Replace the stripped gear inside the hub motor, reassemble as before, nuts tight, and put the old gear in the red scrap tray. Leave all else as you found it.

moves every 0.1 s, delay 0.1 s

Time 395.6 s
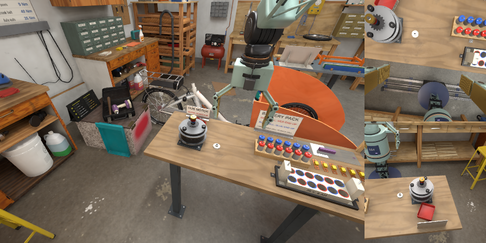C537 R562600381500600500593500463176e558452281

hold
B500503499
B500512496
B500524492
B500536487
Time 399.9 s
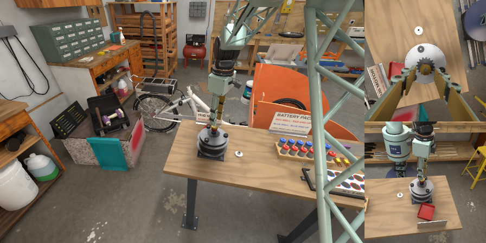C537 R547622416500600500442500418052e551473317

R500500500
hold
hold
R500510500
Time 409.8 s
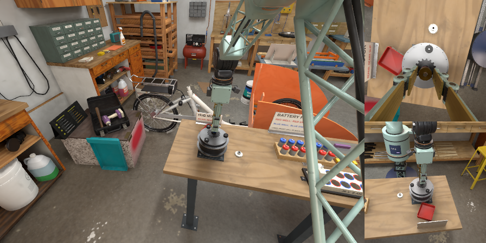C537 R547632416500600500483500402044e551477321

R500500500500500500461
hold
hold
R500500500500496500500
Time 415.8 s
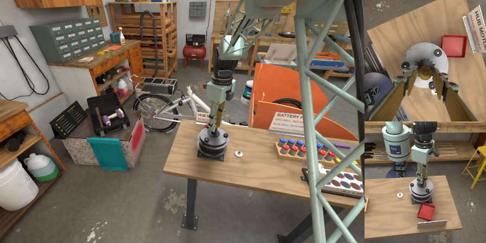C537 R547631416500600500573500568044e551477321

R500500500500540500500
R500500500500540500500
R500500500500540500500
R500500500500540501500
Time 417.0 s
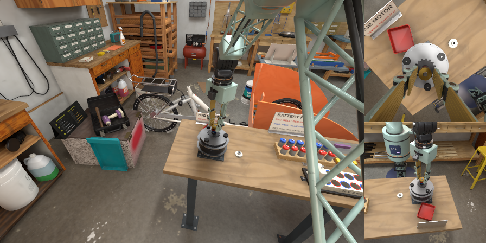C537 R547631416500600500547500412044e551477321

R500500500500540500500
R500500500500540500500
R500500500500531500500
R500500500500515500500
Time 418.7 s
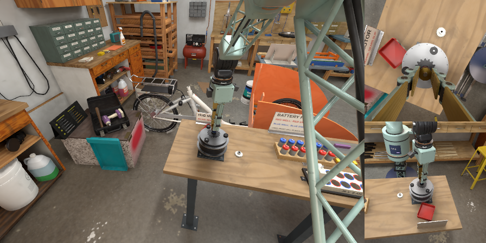C537 R547631416500600500515500401032e551477321

R500500500500460500500
R500500500500459500500
R500500499500459500500
R500500499500460500500
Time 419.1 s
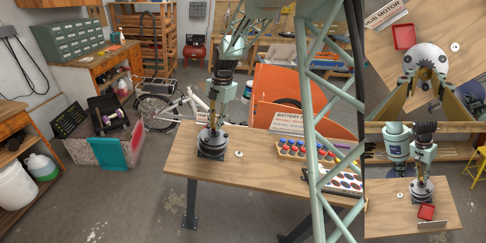C537 R547631416500600500569500428032e551477321

R500500499500460500500
R500500499500460500500
R500500499500460500500
R500500499500459500500
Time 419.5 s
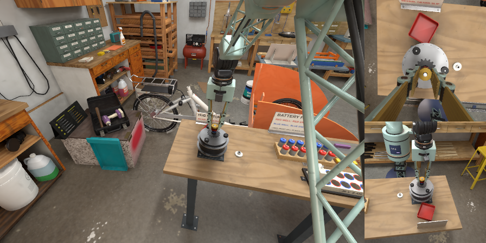C537 R547631416500600500598500480032e551477321

R500500499500459500500
R500500499500460500500
R500500499500460500500
R501500499500460500500
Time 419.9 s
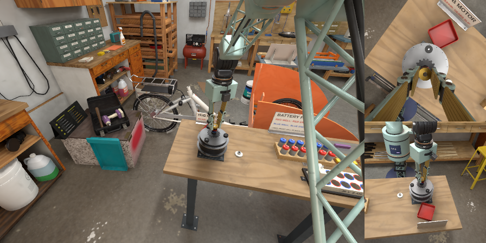C537 R546631416500600500588500547032e551477321

R501500499500459500500
R501500499500459500500
R500500499500460500500
R501500500500460500500
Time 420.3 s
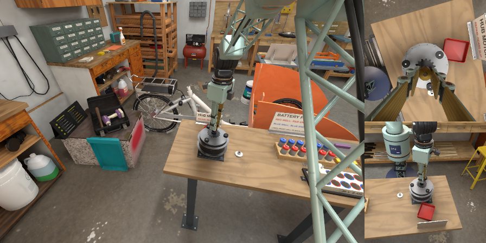C537 R546631416500600500552500586032e551477321

R501500500500460500500
R501500500500460499500
R501500500500459500500
R501500500500459500500
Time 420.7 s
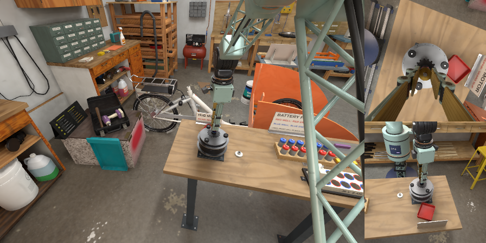C537 R546631416500600500493500600032e551477321

R501500500500459499500
R501500500500460499500
R501500500500460500500
R501500500500460500500
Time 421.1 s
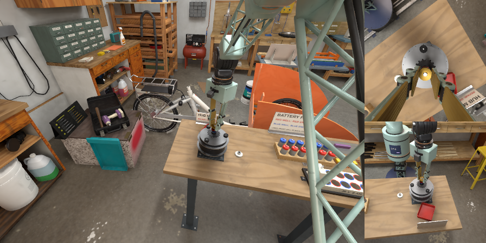C537 R546631416500600500437500578032e551477321

R501500500501460500500
R501500500501460500500
R500500500500471500500
R500500500501488500500
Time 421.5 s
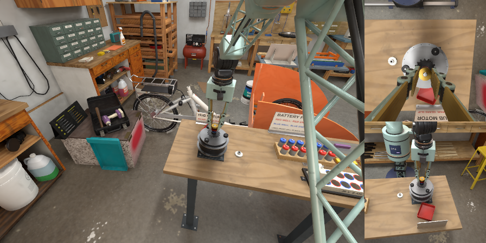C537 R547631416500600500404500528032e551477321

hold
R501500500500500500500
hold
R500500500500500500512
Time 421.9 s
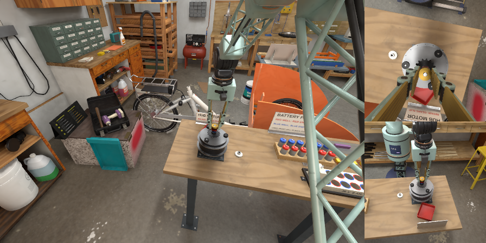C537 R546631416500600500402500517032e551477321

hold
hold
hold
R500500501500501500500
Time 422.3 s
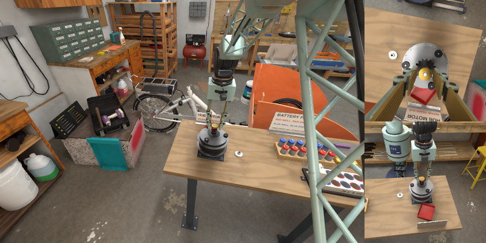C537 R546631416500600500402500517044e551477321

R500500500500512500500
R500500500500528500500
R500500500500538500500
R500500500500541500500
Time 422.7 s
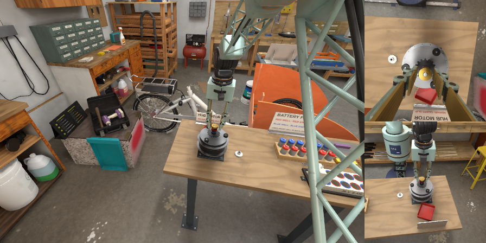C537 R546631416500600500407500537044e551477321

R500500500500541500500
R500500500500541500500
R500500500500540500500
R500500500500540500500
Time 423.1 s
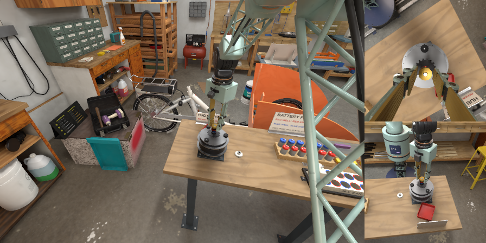C537 R547631416500600500445500584044e551477321

R500500500500540500500
R500500500500540500500
R500500500500540500500
R500500500500541500500
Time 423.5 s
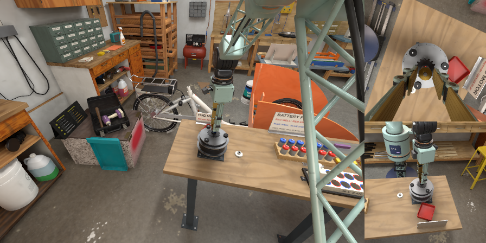C537 R547631416500600500503500600044e551477321

R500500500500541500500
R500500500500540500500
R500500500500540500500
R500500500500540500500
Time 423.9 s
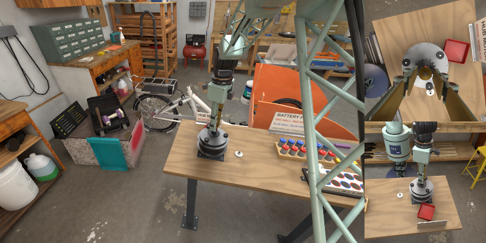C537 R547631416500600500560500580044e551477321

R500500500500540500500
R500500500500540500500
R500500500500540500500
R500500500500540500500
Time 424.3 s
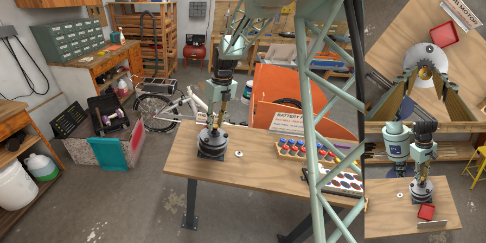C537 R547631416500600500595500531044e551477321

R500500500500541501500
R500500500500541501500
R500500500500540500500
R500500500500540500500
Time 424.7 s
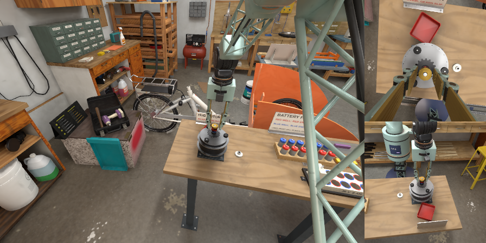C537 R547631416500600500595500470044e551477321

R500500500500540500500
R501500500500540500500
R500500500500540500500
R500500500500540500500
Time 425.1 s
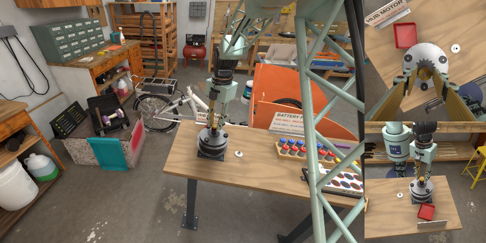C537 R547631416500600500561500421044e551477321

R500500500500540500500
R500500500500540500500
R500500500500539500500
R500500500500526500500
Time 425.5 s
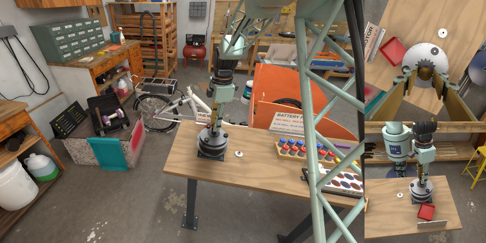C537 R547631416500600500505500400044e551477321

hold
hold
R500500500500499500460
R500500500500500500460
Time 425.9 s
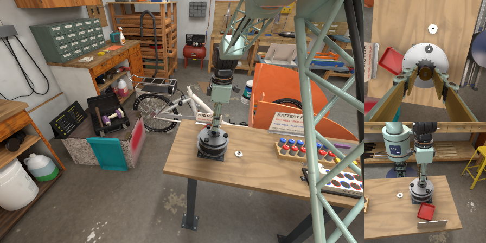C537 R547631416500600500482500402044e551477321

R500500500500500500460
R500500500500500500462
hold
hold
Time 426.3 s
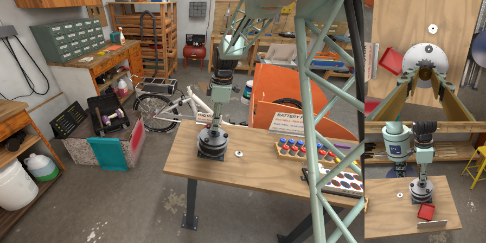C537 R547631416500600500482500402032e551477321

R500500500500498500500
R500500500500484500500
R500500500500469500500
R500499500500461500500
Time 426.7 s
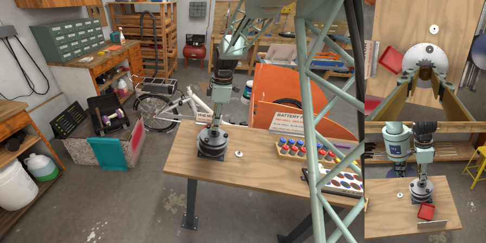C537 R547631416500600500492500400032e551477321

R500499500500459500500
R500499500500459500500
R500499500500460500500
R500499499500460500500
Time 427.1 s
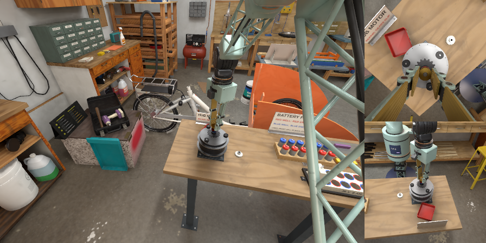C537 R547631416500600500550500413032e551477321

R500499499500460500500
R500499499500460500500
R500499499500460500500
R500499499500459500500
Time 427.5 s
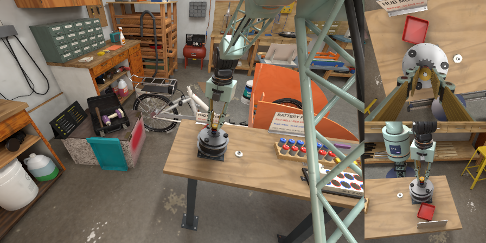C537 R547631416500600500590500457032e551477321

R500499499500459500500
R500499499500460500500
R500499499500460500500
R500499499500460500500
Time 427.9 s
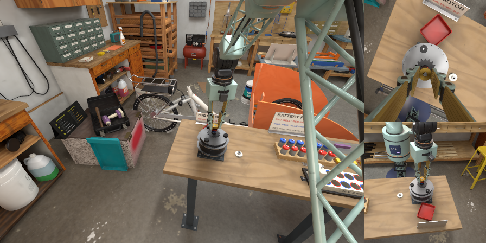C537 R546631416500600500599500517032e551477321

R500499499500460500500
R501499499500459500500
R501498499500459500500
R501498499500460500500
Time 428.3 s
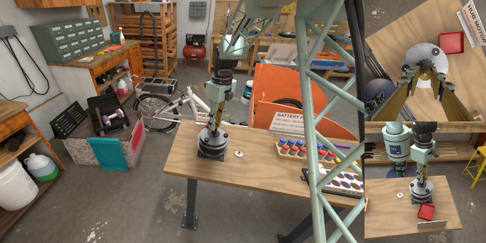C537 R546631416500600500571500571032e551477321

R501498499500460500500
R501498500500460500500
R501498500500459500500
R501498500500459500500
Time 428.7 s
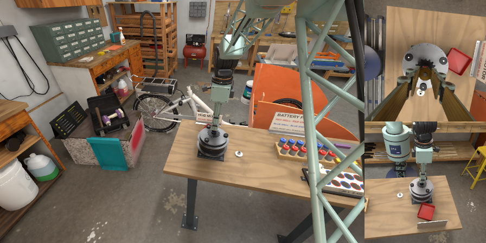C537 R546631416500600500518500598032e551477321

R501498500500460500500
R501498500500460500500
R501498500500460500500
R501498500500460500500
